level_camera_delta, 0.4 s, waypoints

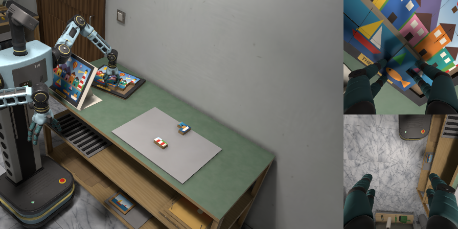R -429 1011 1103, 0 100 0, 57 0 82, 112, tips 19 -66 131, 19 66 131, -19 66 131, -19 -66 131. L -252 1250 1969, 0 100 0, 94 0 35, 55, tips 18 35 131, 19 -36 131, -19 -36 131, -19 36 131. Base. Camera 1301, 9 59 80, 99 -15 0

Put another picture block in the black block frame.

R500500500500500500500 L501501499500500499498t500500500i500499500m500499500r500500500 B500500500
